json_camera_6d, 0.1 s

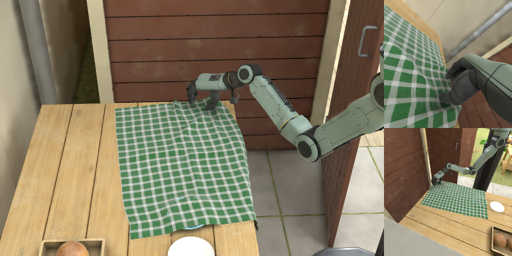R 32 -95 2042, -23 58 78, -90 -42 5, 45, tips 20 24 149, 27 89 150, 5 88 150, -16 89 145. Camera 1225, 0 -78 -62
{"arm": {"position": [0.032, -0.095, 2.042], "rotation": [-0.358, 0.696, -0.623, -0.905, -0.423, 0.048], "gripper": 0.045, "thumb": [0.020, 0.024, 0.149], "index": [0.027, 0.089, 0.150], "middle": [0.005, 0.088, 0.150], "ring": [-0.016, 0.089, 0.145]}}

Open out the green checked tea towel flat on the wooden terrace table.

{"arm": {"position": [0.037, -0.107, 2.064], "rotation": [-0.365, 0.704, -0.609, -0.905, -0.422, 0.055], "gripper": 0.050, "thumb": [0.017, 0.019, 0.149], "index": [0.027, 0.089, 0.150], "middle": [0.005, 0.088, 0.150], "ring": [-0.016, 0.089, 0.145]}}
